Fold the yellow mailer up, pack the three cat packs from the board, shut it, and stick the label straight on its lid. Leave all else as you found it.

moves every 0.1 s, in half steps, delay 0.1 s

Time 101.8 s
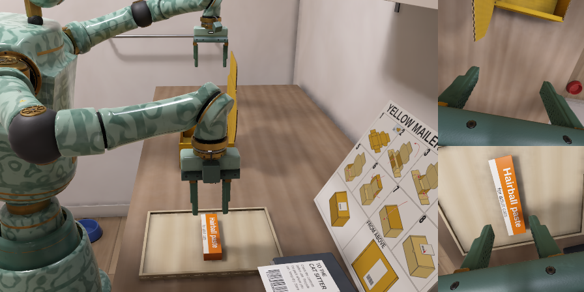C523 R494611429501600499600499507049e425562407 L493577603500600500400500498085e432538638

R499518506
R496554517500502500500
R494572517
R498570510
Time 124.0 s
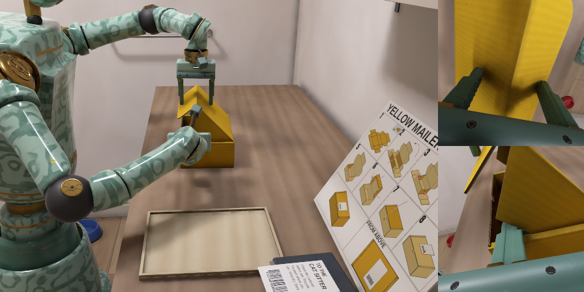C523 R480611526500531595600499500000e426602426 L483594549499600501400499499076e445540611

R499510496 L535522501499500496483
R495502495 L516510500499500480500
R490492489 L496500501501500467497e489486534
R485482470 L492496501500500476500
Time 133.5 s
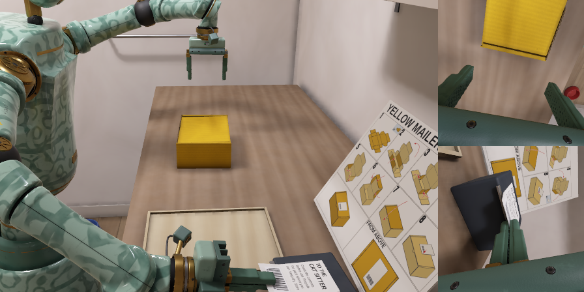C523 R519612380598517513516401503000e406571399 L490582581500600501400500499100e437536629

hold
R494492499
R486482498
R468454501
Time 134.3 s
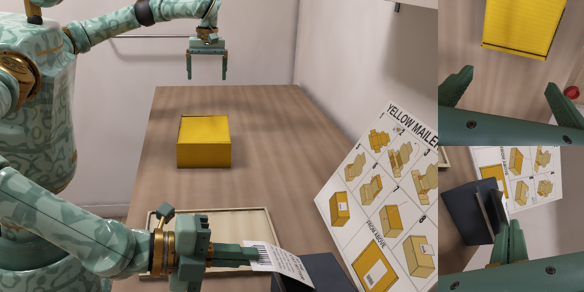C523 R511600383598516511516401503000e394562395 L490582580500600501400500499100e437536629

R478492580500506498500
R478496580500506498500
R478496580500506500500
R478496580500506500500
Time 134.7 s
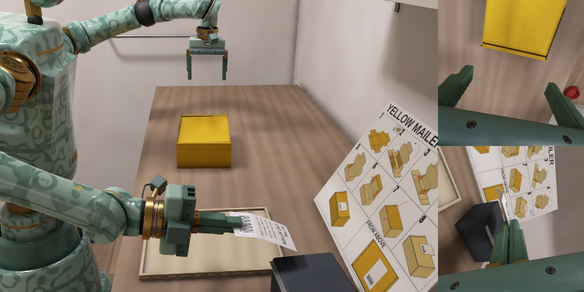C523 R506598400599515507515401502000e388557394 L490582581499600501400499499100e437536629

R478496580500506500500
R480496580500506500500
R482496580500504500500
R484492581500504502500
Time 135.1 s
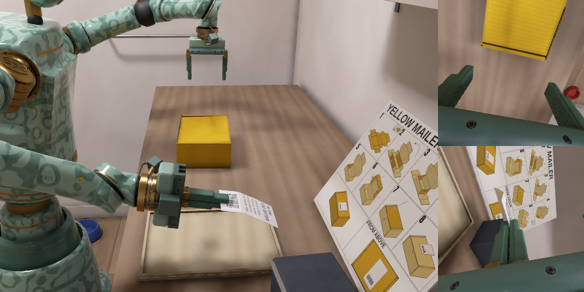C523 R501598419599515503515401501000e387556394 L490582581500600501400500499100e437536629

R488490585499504506500
R493488590500502512500
R496486594501502520500
R498486595500500524500
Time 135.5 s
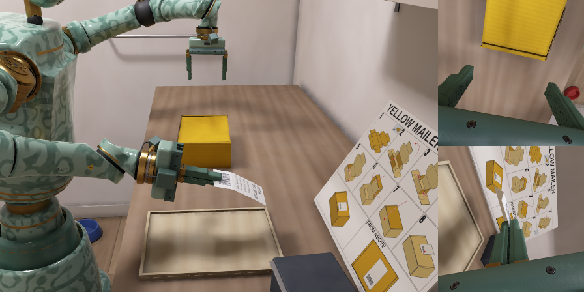C523 R499596438598520501520402501000e392560395 L490582581500600501400500499100e437536629

R500484597500500524500e574526519
R500484597500500524500
R500482597500498524500
R498486595500500524500
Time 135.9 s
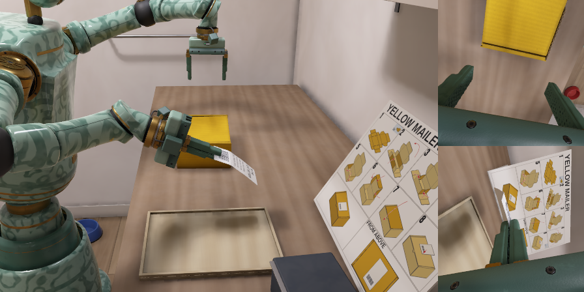C523 R499592459593537500537407501000e408566399 L490582581500600501400500499100e437536629

R496486596499500522500
R494490596500500514500
R490494597
R484496597502500498500e577516580
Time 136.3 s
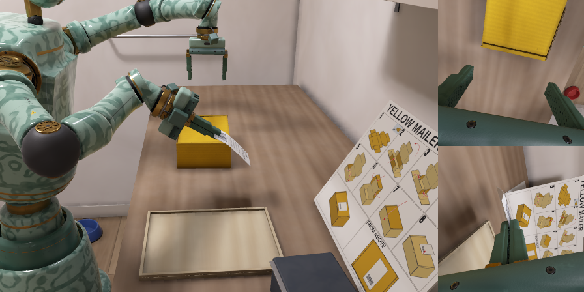C523 R498589481586551501551414502000e430570412 L490582581500600501400500499100e437536629

R482498596501500494500e569514585
R482498596499500494500e564516592
R480498596499500494500e557518599
R480498596e548518602
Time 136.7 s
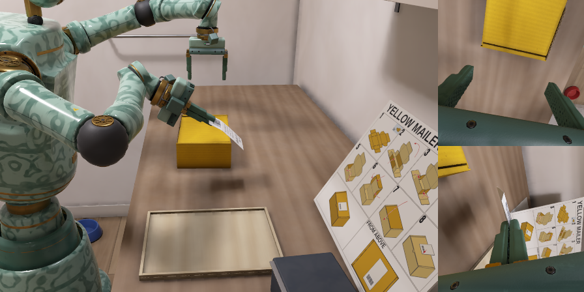C523 R495589502588548501548413502000e446573431 L490582581500600501400500499100e437536629

R480500596501500496500e540518603
R477504592501500494500e529518601
R475506589e519520598
R474508583e509520590
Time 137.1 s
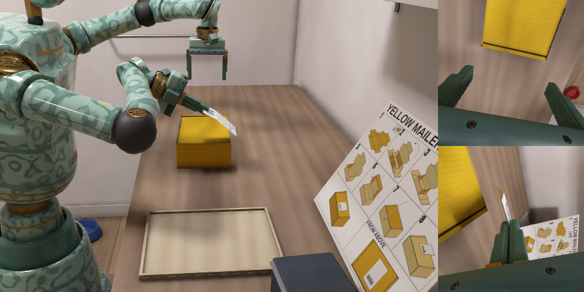C523 R491589524589545500545411502000e455577454 L490582581500600501400500499100e437536629

R473512575e502520581
R472516569e497522575
R473518563
R484510539
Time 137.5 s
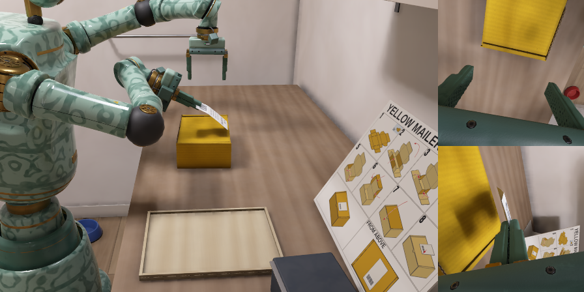C523 R485592541589545500545411502000e456582473 L490582581500600501400500499100e437536629

hold
hold
hold
hold
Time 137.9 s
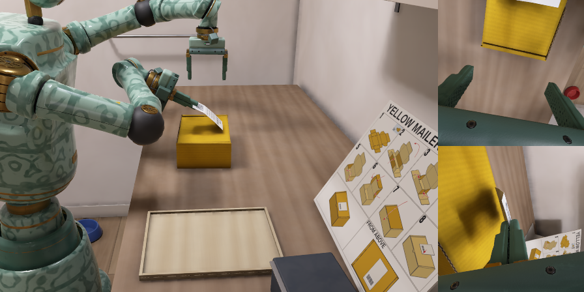C523 R483594546589545500545411501000e455584478 L490582581500600501400500499100e437536629

hold
R498498500e506482499
Re514454498
Re516436498
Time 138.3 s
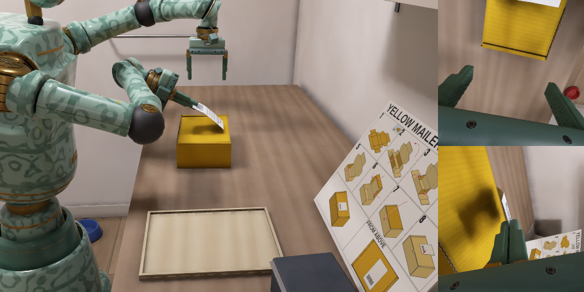C523 R483594546589545500545411502000e455582478 L490582581500600501400500499100e437536629

Re514430500
R500500500500500500500e512428502
Re507444505
hold
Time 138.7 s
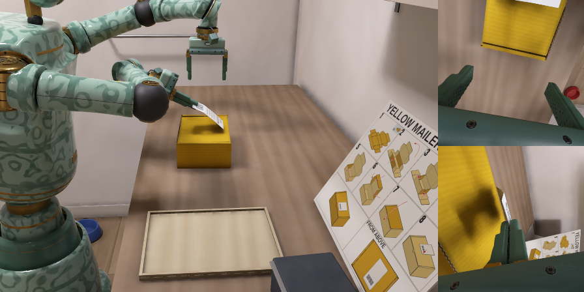C523 R484594546590544500544410502000e459567478 L490582581500600501400500499100e437536629

hold
hold
hold
R495512497
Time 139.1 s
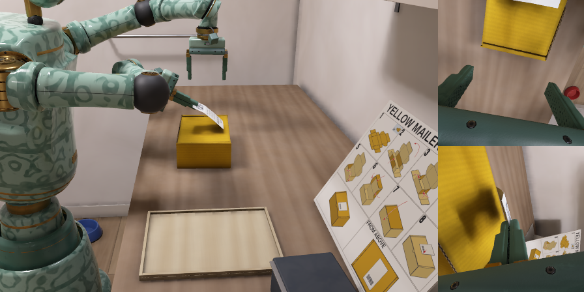C523 R484594546590544500544410501000e459564478 L490582581500600501400500499100e437536629

R493524495500502500500
R488528498
R482528501e499498510 L499502494500500500479
R482528501e499496510 L503520467
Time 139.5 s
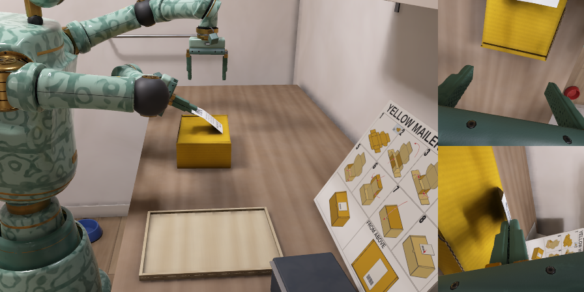C523 R482598545590544499544410501000e459567479 L490582581500600501400500499100e437536629

R484528498 L507538436500500500477
R488530498 L509546422
R492528499 L511548422500498498478
R494524501 L509548424
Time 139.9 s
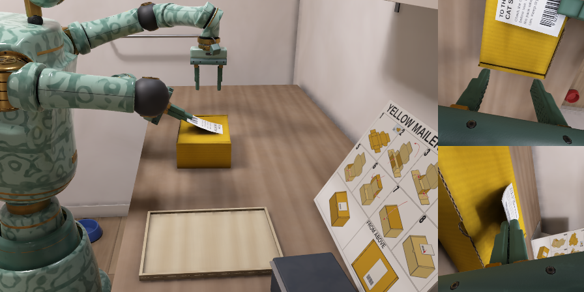C523 R479605545590544499545410501000e458568481 L492590569499600501400499499057e442539621

R496520501 L507548426500500498495
R498512498 L504548435
L502550445
L501554455
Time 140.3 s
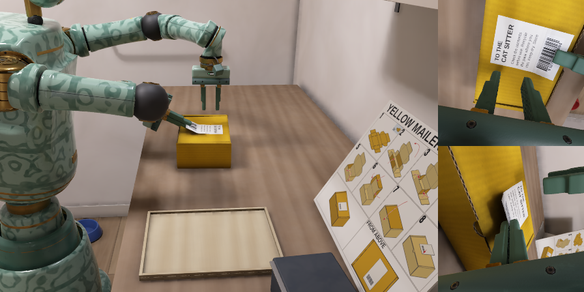C523 R478609545590545499545410501000e458571481 L493601553500600501400500499030e447546608

L501552464
L499540478
R498498500500500500513 L499528494
R498494500
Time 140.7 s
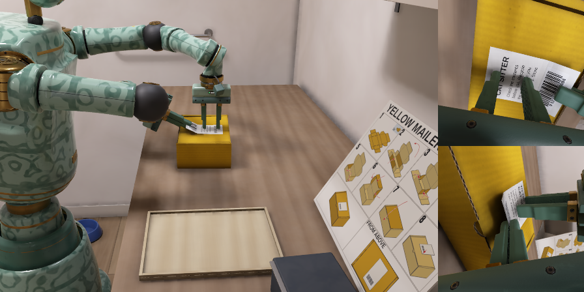C523 R478610545589545499545411501000e458571481 L494612545500600501400500499030e449552602

R496488501 L498510500
R488488502e501484510
R482490499e502474514
R474490488e504458512
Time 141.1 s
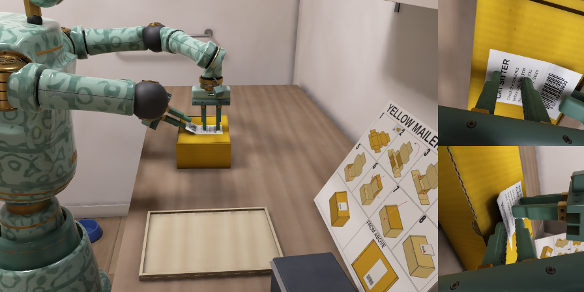C523 R477608545589545499545411501013e458569482 L494612545500600500400500499029e449553602

R472486474e503436508
R483474452500498502500e504412483
R500462431501498506510e502408445 L498506500
R523464424498496512500e502452394 L498494500
